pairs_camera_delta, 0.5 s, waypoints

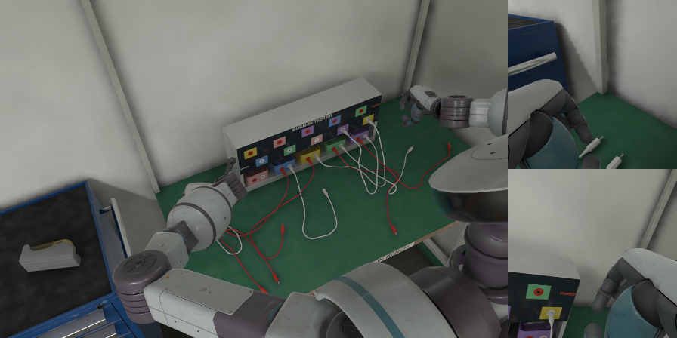R 496 -183 1419, -20 38 90, 4 -92 39, 7, tips 24 39 133, 26 78 135, 9 55 93. L -172 101 1484, 7 28 96, 100 0 -7, 8, tips 24 -38 133, 26 -78 135, 9 -54 93. Base. Camera 1190, -8 -68 -73

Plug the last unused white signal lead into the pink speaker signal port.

R: position x=+0 y=+0 z=+0 rotation rx=+0.0 ry=-0.1 rz=+0.0 grip=+1 thumb thumb_x=+0 thumb_y=+0 thumb_z=+0 index index_x=+0 index_y=+0 index_z=+0 middle middle_x=+0 middle_y=+0 middle_z=+0 | L: position x=-1 y=+11 z=+23 rotation rx=+0.4 ry=-0.2 rz=-0.1 grip=-1 thumb thumb_x=+0 thumb_y=+0 thumb_z=+1 index index_x=+0 index_y=+0 index_z=+0 middle middle_x=+0 middle_y=+0 middle_z=+0
